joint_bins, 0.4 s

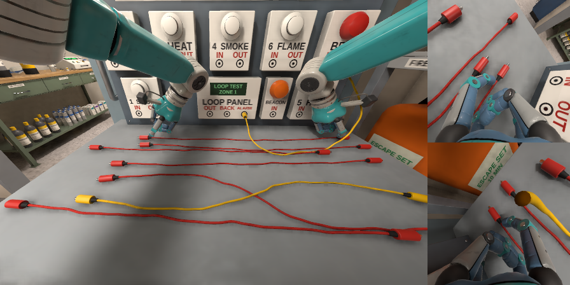R joints 85 36 -113 58 80 -79 -44, 579 -396 31, 3 -64 -77, 4 77 -64, 0, tips 0 24 80, 17 0 124, 0 -5 96, -17 0 123. L joints 85 3 -108 24 85 -92 -51, 578 193 33, 0 63 -78, 0 78 63, 0, tips 0 -24 79, 16 0 124, 0 5 95, -17 0 123. Torso joints 470. Base. Head 0 32. Camera 166 0 245, 85 0 -53, 0 -100 0

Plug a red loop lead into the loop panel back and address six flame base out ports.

119 126 128 116 125 136 122 0 128 127 127 128 128 128 128 128 128 128 128 128 120 129 127 125 124 134 126 0 128 128 128 128 128 128 128 128 128 128 128 128 128 128 128 128 128 128
